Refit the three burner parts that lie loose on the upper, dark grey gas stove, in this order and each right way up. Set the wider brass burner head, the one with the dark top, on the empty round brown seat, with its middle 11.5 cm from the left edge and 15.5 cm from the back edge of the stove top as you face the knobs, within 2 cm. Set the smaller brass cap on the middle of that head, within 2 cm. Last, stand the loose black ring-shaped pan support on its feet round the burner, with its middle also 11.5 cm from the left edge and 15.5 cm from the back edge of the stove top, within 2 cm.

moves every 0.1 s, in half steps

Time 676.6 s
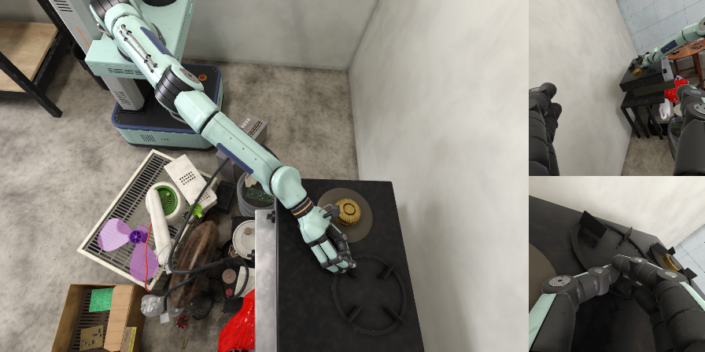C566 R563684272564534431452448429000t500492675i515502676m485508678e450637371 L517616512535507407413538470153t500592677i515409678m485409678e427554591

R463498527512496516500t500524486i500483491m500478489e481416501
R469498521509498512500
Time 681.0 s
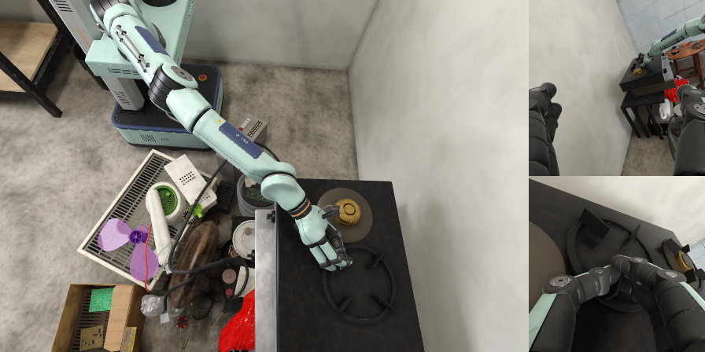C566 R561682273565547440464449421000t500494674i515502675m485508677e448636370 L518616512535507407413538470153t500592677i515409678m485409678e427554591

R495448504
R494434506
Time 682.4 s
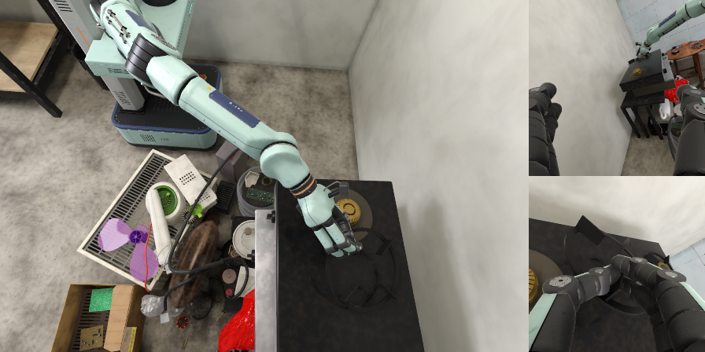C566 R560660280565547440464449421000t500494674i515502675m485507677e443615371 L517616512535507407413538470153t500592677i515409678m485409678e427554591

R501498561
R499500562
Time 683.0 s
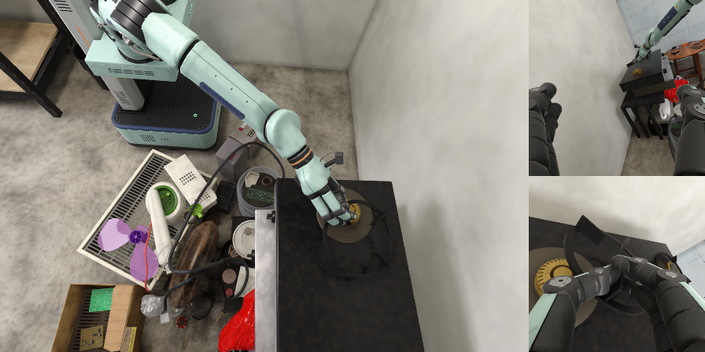C566 R559661297565547440465449421000t500494674i515502675m485507677e442597380 L517616512535507407413538470153t500592677i515409678m485409678e427554591

R500512579e482476503
R502522580e488486500
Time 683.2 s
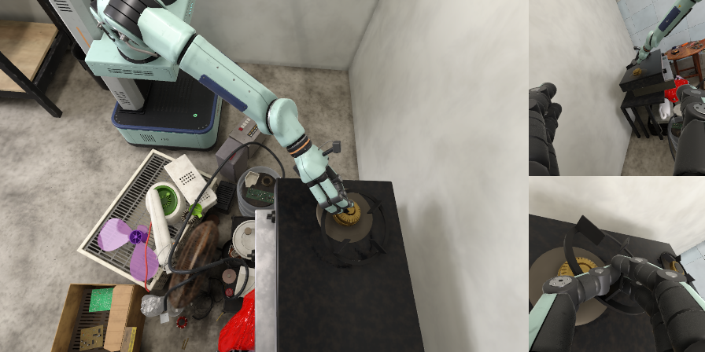C566 R559663308565547440465449421000t500494674i515502675m485507677e440594381 L518616512535507407413538470153t500592677i515409678m485409678e427554591

R503530571e492496498
R501530554 L500500500
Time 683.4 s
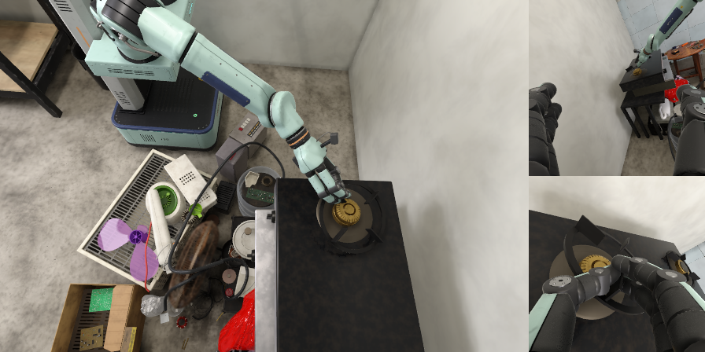C566 R559667315565547440465449421000t500494674i515502675m485507677e439593381 L518616513535507407413538470153t500592677i515409678m485409678e427554591

R500522535
R500508516
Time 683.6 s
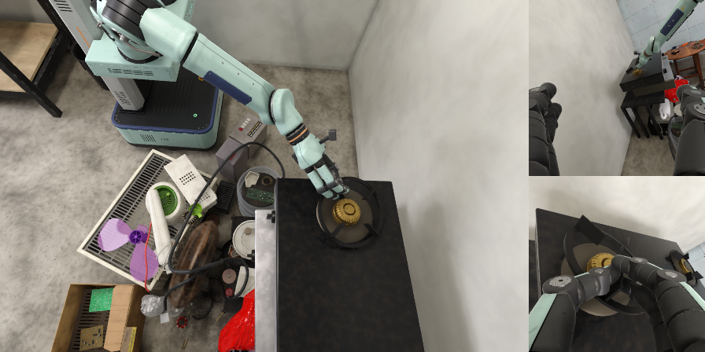C566 R559668318565547440465449421000t500494674i515502675m485507677e439593381 L518616513535507407413538470153t500592677i515409678m485409678e427554591

hold
hold
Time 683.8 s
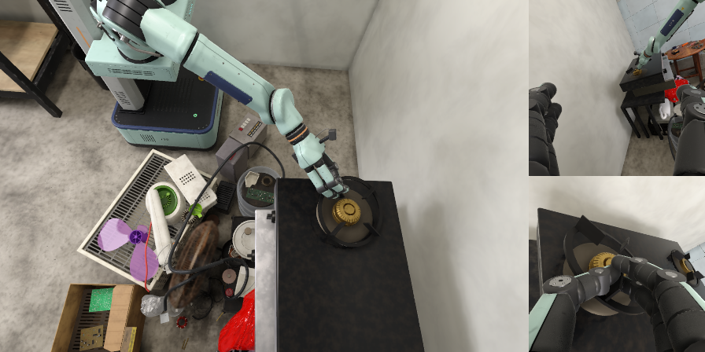C566 R559669318565547440465449421000t500494674i515502675m485507677e439594381 L518616512535507407413538470153t500592677i515409678m485409678e427554591

hold
R499512502
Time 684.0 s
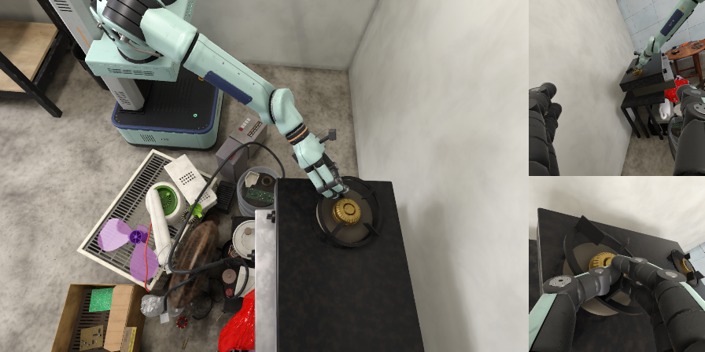C566 R559669318565547440465449421000t500494674i515502675m485507677e439594381 L518616513535507407413538470153t500592677i515409678m485409678e427554591

R500526504
R496538507
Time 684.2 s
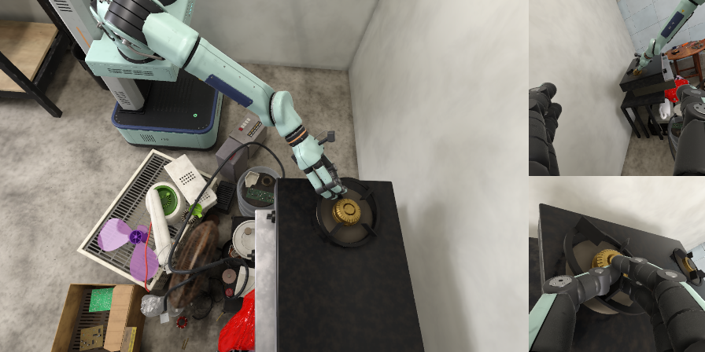C566 R559671319565547441465450421000t500494674i515502675m485507677e439595380 L518616513535507407413538470153t500592677i515409678m485409678e427554591

R493540508
R492540509
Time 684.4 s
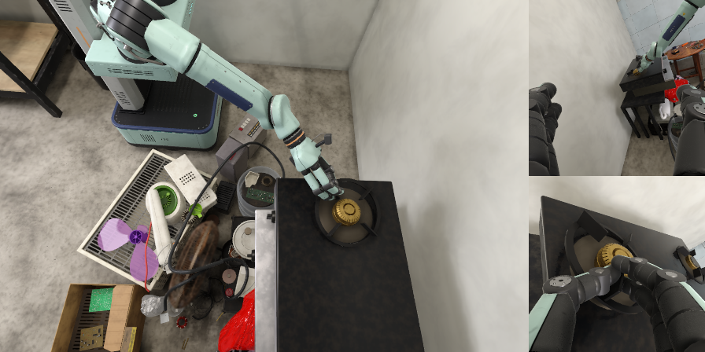C566 R559676319565547440465449421000t500494674i515502675m485507677e440597379 L517616513535507407413538470153t500592677i515409678m485409678e427554591

R494540510
R494534506
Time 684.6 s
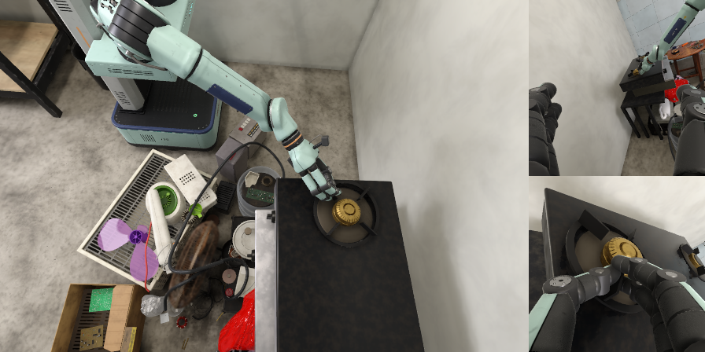C566 R558681320565547440464449422000t500494674i515502675m485508677e440599377 L518616513535507407413538470153t500592677i515409678m485409678e427554591

R496526502t500518491i500488494m500485493
R499516502t500506497i500496498m500494498
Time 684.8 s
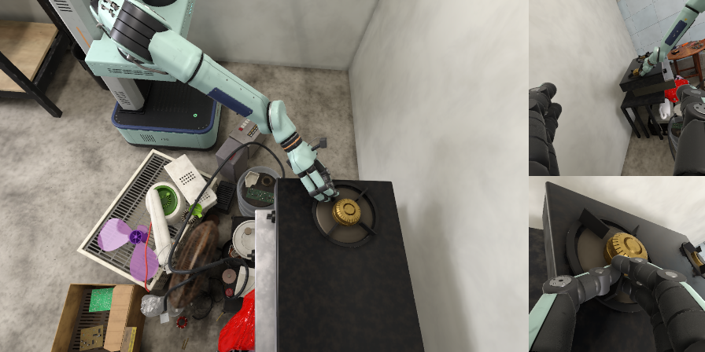C566 R558683321565546440464449422000t500494674i515502675m485508677e440601376 L517616513535507407413538470153t500592677i515409678m485409678e427554591

R499508502t500499500i500501500m500500499
Rm500500499
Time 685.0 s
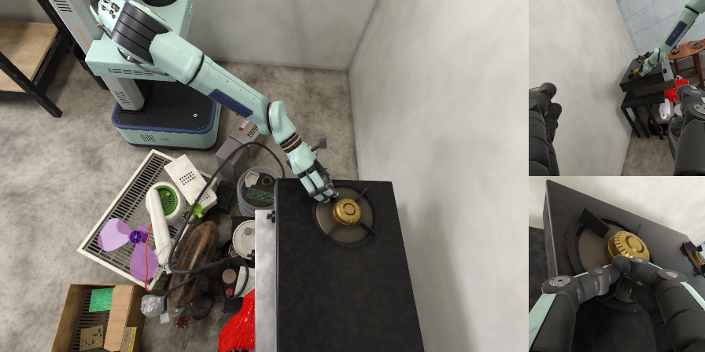C566 R558684321565546440464449422000t500492675i515503676m485510677e440602376 L517616513535507407413538470153t500592677i515409678m485409678e427554591

Rm500500499
Rt500500499i500501500m500500499
Rt500498500i500503500m500502500
Rt500493500i500510500m500507500
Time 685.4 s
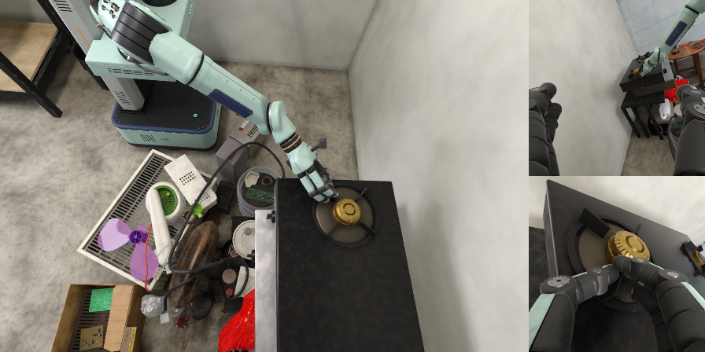C566 R558684321565547440464449422000t500491675i515504676m485510677e440602376 L518616513535507407413538470153t500592677i515409678m485409678e427554591

Rt500491501i500512501m500510500
Rt500491502i500511502m500508501
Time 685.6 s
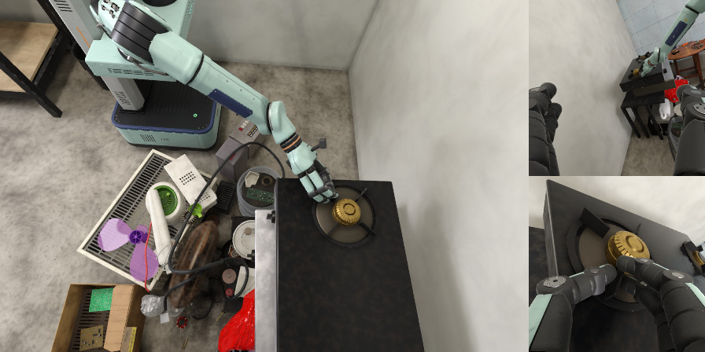C566 R558684321565547440464449422004t500486675i515511676m485515677e440602376 L518616513535507407413538470153t500592677i515409678m485409678e427554591

Ri500507502m500503501
R500498500t500496501i500506502m500501501
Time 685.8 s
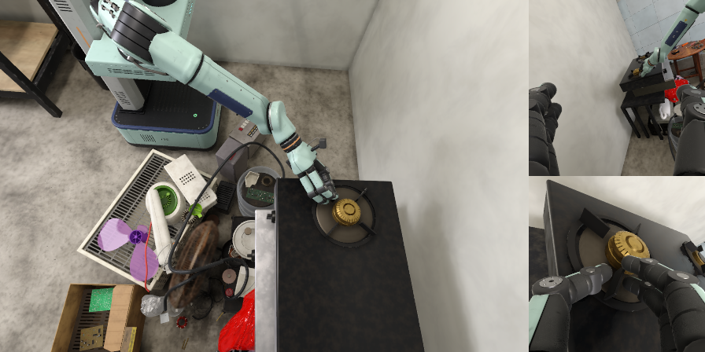C566 R558684321565547440464449421013t500482676i515516677m485519678e440602376 L518616513535507407413538470153t500592677i515409678m485409678e427554591

R495486504
R489470510e485476505
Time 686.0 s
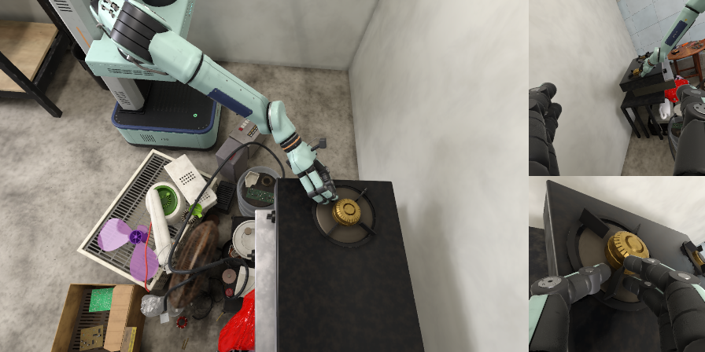C566 R557683321565547440464449421016t500480677i515519678m485519678e440601376 L518616512535507407413538470153t500592677i515409678m485409678e427554591

R479452520504502500500t500496500i500504500m500504500e475456511
R469442529510506499500t500492500i500507500m500507500
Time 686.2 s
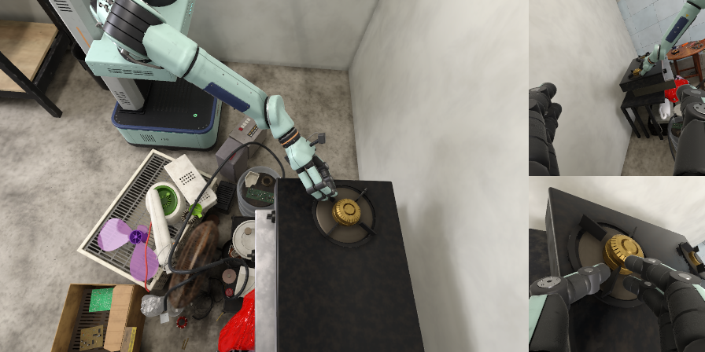C566 R555678323565547440464450421018t500479677i515520678m485520678e437596377 L518616512535507407413538470153t500592677i515409678m485409678e427554591

R459438539515510497500t500490500i500510500m500510500
R451442545521514496500t500489500i500512500m500511500
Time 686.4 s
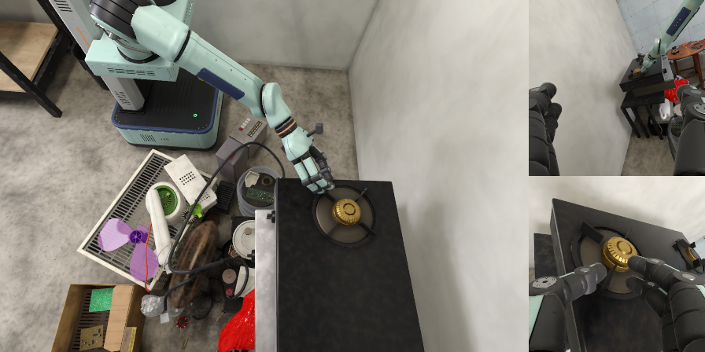C566 R552673326564549441462453420026t500475677i515523678m485523678e433589380 L518616512535507407413538470153t500592677i515409678m485409678e427554591

R447444548526518495500t500488500i500512500m500512500
R447444548528518496500t500488500i500512500m500512500
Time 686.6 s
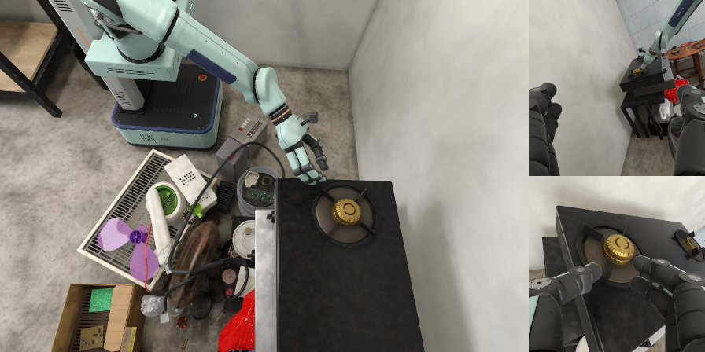C566 R545666332561553442455463419043t500467677i515532678m485532678e429581385 L518616513535507407413538470153t500592677i515409678m485409678e427554591

R451448545525516496500
R455454541523514497500
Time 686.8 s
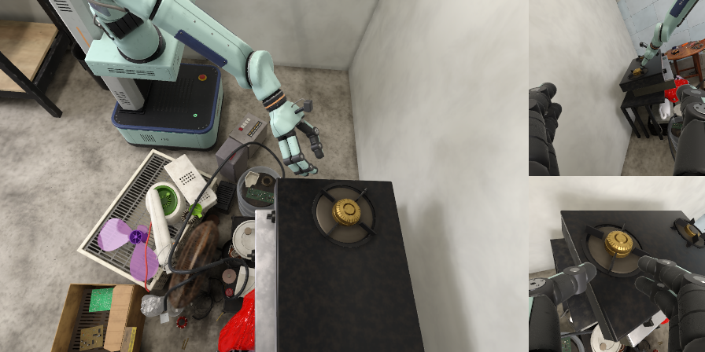C566 R540660337559557443450471419056t500460677i515538678m485538678e424574389 L518616513535507407413538470153t500592677i515409678m485409678e427554591

R467468532517512498500
R479478520512508500500
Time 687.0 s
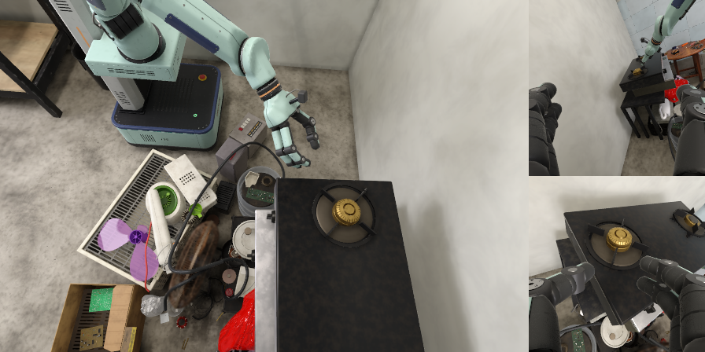C566 R537657340558560444446476419059t500458677i515540678m485540678e421570393 L517616513535507407413538470153t500592677i515409678m485409678e427554591

R489490510507504500500
hold
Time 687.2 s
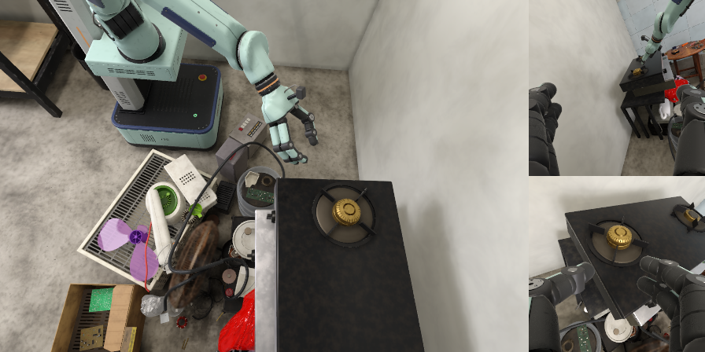C566 R535655342557561445444480420059t500458677i515540678m485540678e420568394 L518616513535507407413538470153t500592677i515409678m485409678e427554591

hold
hold
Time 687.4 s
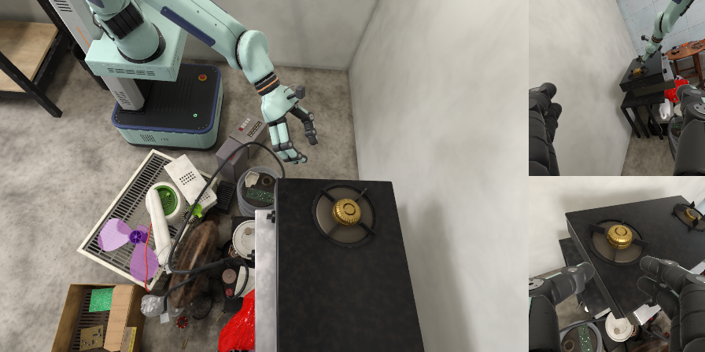C566 R535655342557562445444480419059t500458677i515540678m485540678e419568394 L518616513535507407413538470153t500592677i515409678m485409678e427554591

hold
hold
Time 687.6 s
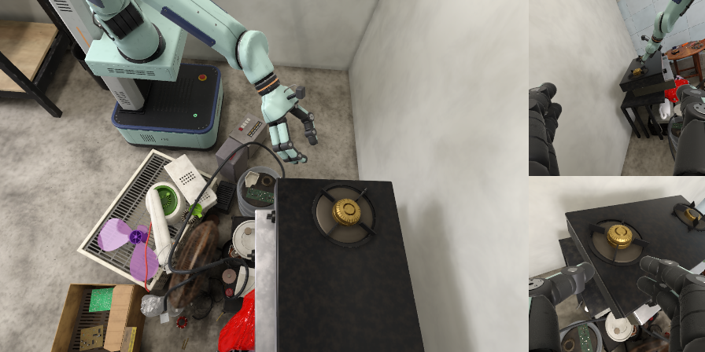C566 R535655342557562445444480419059t500458677i515540678m485540678e420568394 L517616513535507407413538470153t500592677i515409678m485409678e427554591

hold
hold
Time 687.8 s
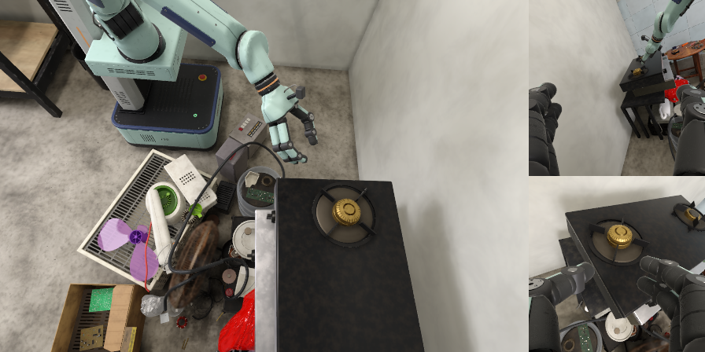C566 R535655342557562445444480419059t500458677i515540678m485540678e420568394 L517616513535507407413538470153t500592677i515409678m485409678e427554591

hold
hold
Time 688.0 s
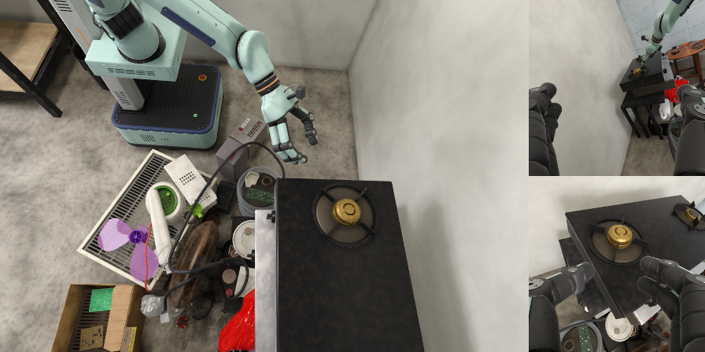C566 R535655342557562445444480419059t500458677i515540678m485540678e420568394 L517616513535507407413538470153t500592677i515409678m485409678e427554591

done
